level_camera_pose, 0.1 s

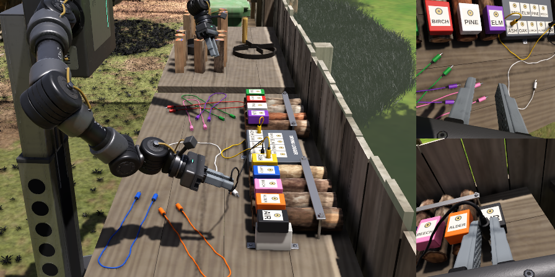R 50 657 1159, 93 36 -3, -4 1 -100, 13. L 24 555 2040, 31 85 -43, -38 -31 -87, 27. Base. Camera 1701, 0 42 91, 100 0 0
R512664540593536497496501400013 L506639760531585457462469413027 B500500500

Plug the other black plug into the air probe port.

R512664540593536497496501400000
